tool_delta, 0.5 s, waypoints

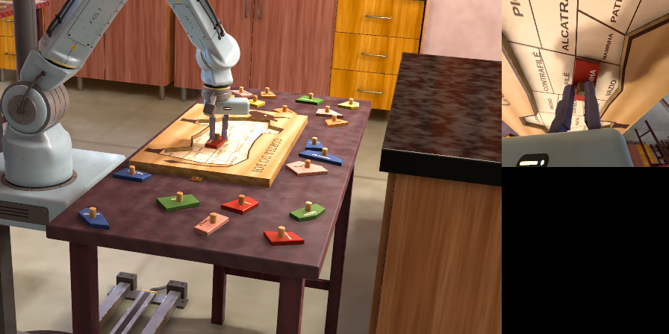R -59 537 1673, 0 100 1, -99 0 -10, 17. Base. Camera 575, 2 35 94, 100 -5 0

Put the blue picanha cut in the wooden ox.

R500502488500500500504
